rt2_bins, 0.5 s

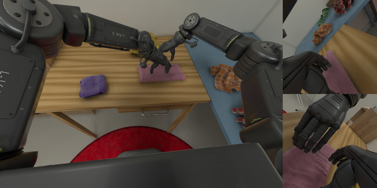R 602 -188 848, 0 2 -100, 1 100 2, 65, tips 12 0 105, 18 78 105, 4 78 105, -11 79 102, -23 79 90. L 515 -140 849, 10 -2 -99, 1 100 -2, 65, tips 13 0 104, 18 -78 105, 3 -78 105, -10 -79 102, -24 -79 90. Base. Head -6 57. Camera 124 -8 1263, 53 -5 -84, -10 -100 0

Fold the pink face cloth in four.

0 127 141 113 128 128 128 49 128 128 128 128 128 128 128 128 128 128 128 128 128 128 128 129 115 112 128 128 128 48 128 128 128 128 128 128 128 128 128 128 128 128 128 128 128 128 128 128 128 128
